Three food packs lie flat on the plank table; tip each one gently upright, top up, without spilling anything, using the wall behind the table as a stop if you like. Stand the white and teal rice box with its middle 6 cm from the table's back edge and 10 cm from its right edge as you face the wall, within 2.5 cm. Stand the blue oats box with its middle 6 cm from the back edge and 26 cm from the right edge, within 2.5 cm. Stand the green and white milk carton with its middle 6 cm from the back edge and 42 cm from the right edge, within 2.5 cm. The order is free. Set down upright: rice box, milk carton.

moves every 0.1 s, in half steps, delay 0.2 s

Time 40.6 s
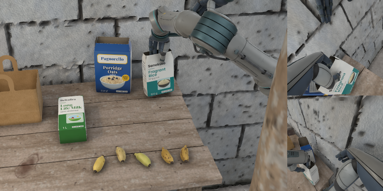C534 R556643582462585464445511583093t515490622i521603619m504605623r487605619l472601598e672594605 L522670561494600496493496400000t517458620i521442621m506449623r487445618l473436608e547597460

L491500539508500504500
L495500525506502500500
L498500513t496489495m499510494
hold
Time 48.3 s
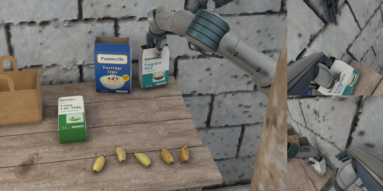C534 R556643582462585464445511583093t515490622i521603619m504605623r487605619l472601598e672594605 L520671573492600504492504400000t516459621i520442621m505450622r487445618l473436608e545600469

L500504506
L500506503
L498508501
L500510500t496489495i501503499m500511493
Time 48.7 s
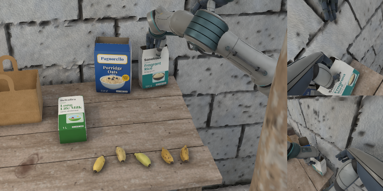C534 R556643582462585464445511583093t515490622i521603619m504605623r487605619l472601598e672594605 L520672574492600504492504400000t516459621i520442621m505450622r487445618l473436608e544600470

L500510500
L500510500
L500510500
L500498500
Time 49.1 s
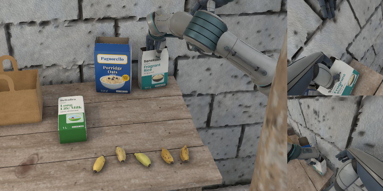C534 R556643582462585464445511583093t515490622i521603619m504605623r487605619l472601598e672594605 L520674575492600504492504400000t515459621i521441621m504450622r487445618l473436608e544601471

Lt497488495i500502500m501509495
hold
hold
Li500504499m501510495
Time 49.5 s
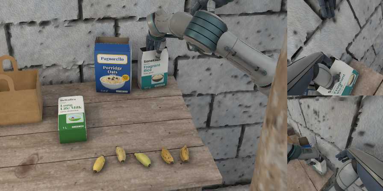C534 R556643582462585464445511583093t515490622i521603619m504605623r487605619l472601598e672594605 L520675575492600504492504400000t515460621i521441621m504450622r487445618l473436608e544601471

hold
hold
hold
Lm500511494
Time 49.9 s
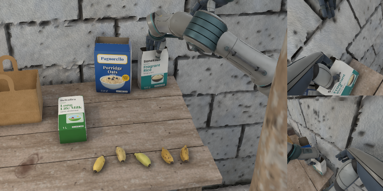C534 R556643582462585464445511583093t515490622i521603619m504605623r487605619l472601598e672594605 L520675575492600504492504400000t515460621i522441622m505450622r487445618l473436608e544601471

hold
hold
Lt499494498i500502500m499506497
Lt499500500i500499500m499500500
